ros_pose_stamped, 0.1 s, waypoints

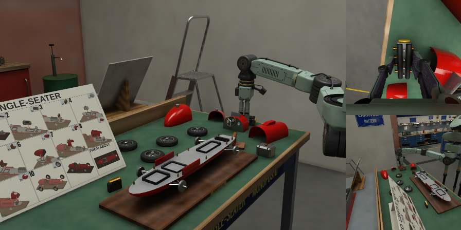R 720 -412 30, 0 0 -100, -25 97 0, 42. Base. Camera 45 1001 508, 58 -76 -29, -80 -60 -1
pose: {position: {x: 0.7200, y: -0.4116, z: 0.0305}, orientation: {x: -0.128, y: 0.992, z: 0.000, w: 0.001}}
gripper: {position: 0.0422}
base: {forward: 0.0000, left: 0.0000, turn_left: 0.000}

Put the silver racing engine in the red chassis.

pose: {position: {x: 0.7209, y: -0.4119, z: 0.0525}, orientation: {x: -0.128, y: 0.992, z: 0.000, w: 0.001}}
gripper: {position: 0.0318}
base: {forward: -0.0003, left: -0.0003, turn_left: 0.001}
